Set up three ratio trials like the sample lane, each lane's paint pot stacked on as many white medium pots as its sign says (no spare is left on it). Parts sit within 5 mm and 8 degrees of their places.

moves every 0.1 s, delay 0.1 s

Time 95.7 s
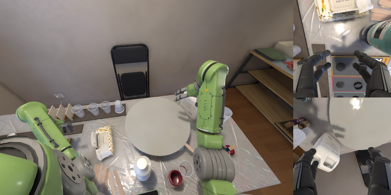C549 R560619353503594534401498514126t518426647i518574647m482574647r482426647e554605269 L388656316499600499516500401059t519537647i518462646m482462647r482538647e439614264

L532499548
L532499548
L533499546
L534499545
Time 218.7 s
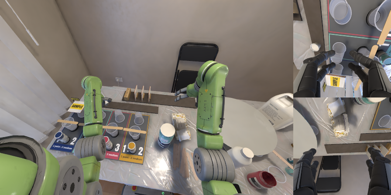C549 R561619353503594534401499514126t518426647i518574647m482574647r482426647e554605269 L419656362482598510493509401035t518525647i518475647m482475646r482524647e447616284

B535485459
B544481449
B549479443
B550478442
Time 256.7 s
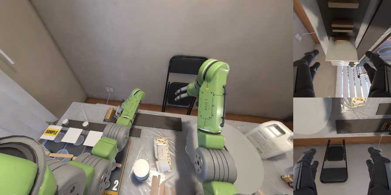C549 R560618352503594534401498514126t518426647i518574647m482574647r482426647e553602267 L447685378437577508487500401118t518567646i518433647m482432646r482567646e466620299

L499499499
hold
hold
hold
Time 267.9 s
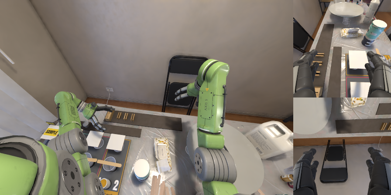C549 R560618352503594534401498514126t518426647i518574647m482574647r482426647e554603267 L439653342576564489487499401126t518571647i518429647m482429647r482571646e431601283

hold
hold
hold
hold
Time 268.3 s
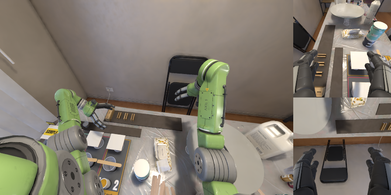C549 R560618352503594534401498514126t518426647i518574647m482574647r482426647e553603268 L439652343576564489487499401126t518571647i518429647m482429647r482571646e431600284

hold
hold
hold
hold
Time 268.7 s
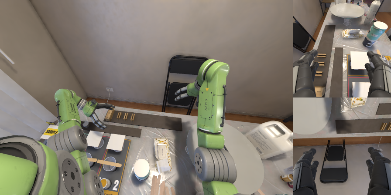C549 R560618352503594534401498514126t518426647i518574647m482574647r482426647e554603268 L439652343576564489487499401126t518571647i518429647m482429647r482571646e431600284

hold
L501499499
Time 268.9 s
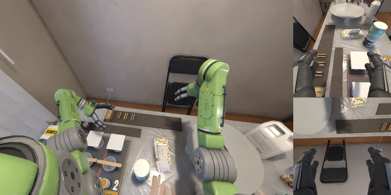C549 R560618352503594534401498514126t518426647i518574647m482574647r482426647e554603268 L439652343576564489487499401126t518571647i518429647m482429647r482571646e431600284

done
